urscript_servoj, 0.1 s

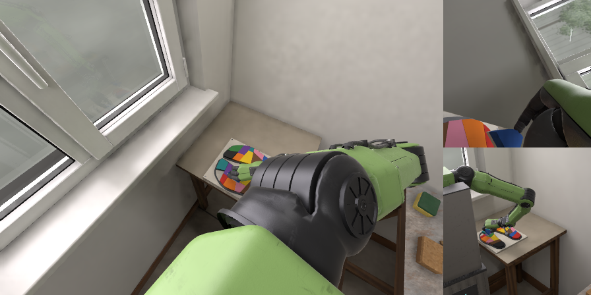R joints -52 55 99 30 -1, 274 -338 82, 64 2 -77, 41 83 37, 19, tips 15 22 124, 15 70 125, 7 43 71, -10 40 63. Torso joints 820. Base. Head -49 56. Camera 97 -54 764, 37 -43 -82, -75 -66 0
servoj([-0.9105, 0.9669, 1.7223, 0.5315, -0.0216])
rq_move(204)
set_thumb([0.015, 0.022, 0.124])
set_index([0.015, 0.070, 0.125])
set_middle([0.007, 0.043, 0.071])
set_ring([-0.010, 0.040, 0.063])
set_torso([0.820])
set_base([0.000, 0.000, 0.0000])
set_head([-0.8506, 0.9687])

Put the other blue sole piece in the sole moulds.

servoj([-0.8367, 0.8399, 1.8389, 0.2385, -0.1147])
rq_move(244)
set_thumb([0.015, 0.025, 0.123])
set_index([0.015, 0.066, 0.125])
set_base([0.000, 0.000, -0.0002])
